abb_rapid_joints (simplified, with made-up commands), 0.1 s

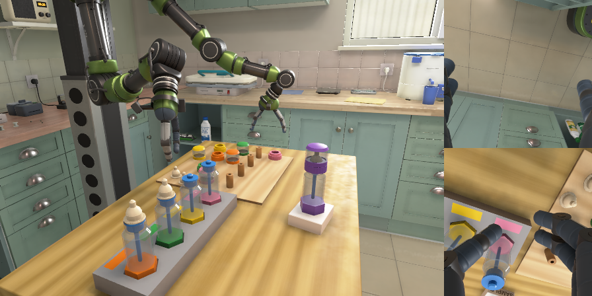R joints 26 0 114 -28 -85 -137, 431 -447 1010, 0 2 -100, -28 96 2, 34, tips 0 -26 146, 12 25 147, -12 25 147. L joints 0 39 36 0 -116 0, 601 220 895, 0 0 -100, -100 0 0, 126, tips 0 75 145, 12 -74 147, -12 -74 147. Torso joints 765. Base. Camera 748 -1087 1262, -26 91 -33, 96 26 -2
T_ROB_R: MoveAbsJ [26.3,-0.1,113.9,-27.5,-85.3,-137.5], v10, fine, tool0;
T_ROB_R: g_MoveTo 34.1;
T_ROB_R: Set_thumb [0.0,-26.2,145.6];
T_ROB_R: Set_index [11.5,25.0,147.1];
T_ROB_R: Set_middle [-11.5,25.0,146.9];
T_ROB_L: MoveAbsJ [0.0,39.4,36.1,0.0,-115.6,0.1], v10, fine, tool0;
T_ROB_L: g_MoveTo 126.1;
T_ROB_L: Set_thumb [0.0,75.2,145.4];
T_ROB_L: Set_index [11.5,-74.1,146.5];
T_ROB_L: Set_middle [-11.5,-74.1,146.5];
Set_torso [765.3];
Set_base [0.0,0.0,0.0];

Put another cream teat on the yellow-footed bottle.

T_ROB_R: MoveAbsJ [18.6,-7.7,116.7,-31.8,-84.9,-128.5], v400, fine, tool0;
T_ROB_R: g_MoveTo 34.2;
T_ROB_R: Set_thumb [0.0,-26.3,145.5];
T_ROB_R: Set_index [11.5,24.8,147.0];
T_ROB_R: Set_middle [-11.5,24.7,146.8];
T_ROB_L: MoveAbsJ [0.0,39.5,36.1,0.0,-115.6,0.0], v10, fine, tool0;
Set_base [0.1,0.0,0.0];
